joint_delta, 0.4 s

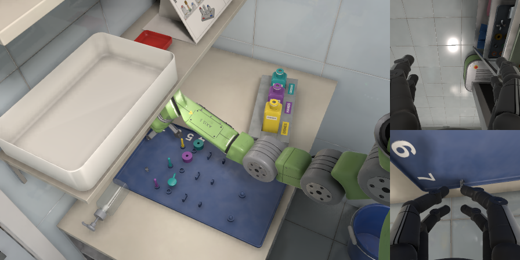R joints 6 41 18 45 155 83 67, 797 -277 901, 55 -7 -83, 13 99 0, 17, tips 18 -17 147, 18 17 147, -18 17 147, -18 -17 146. L joints 23 -17 86 42 56 -143 123, 468 360 883, 0 0 -100, 0 -100 0, 126, tips 18 74 147, 18 -74 147, -18 -74 147, -18 74 147. Torso joints 666. Base. Camera 189 321 1873, 37 -52 -77, -86 -51 -7

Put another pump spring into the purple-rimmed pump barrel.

R480527476478496462542501t500500500i500500500m500499500r500500500 L500500501500501500500500 B500500500
